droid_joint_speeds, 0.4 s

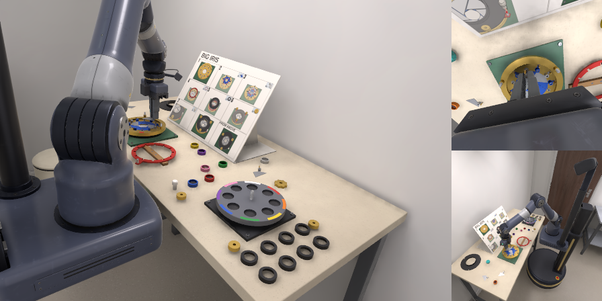R joints -51 52 67 0 62 50, 406 427 61, 0 -1 -100, 2 -100 1, 8. Torso joints 488. Base. Camera -108 -571 468, 59 68 -43, 78 -62 9

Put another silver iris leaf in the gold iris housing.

[0.00, 0.00, 0.00, 0.00, -0.01, 0.00, 1.00, 0.000, 0.000, 0.000, 0.000]
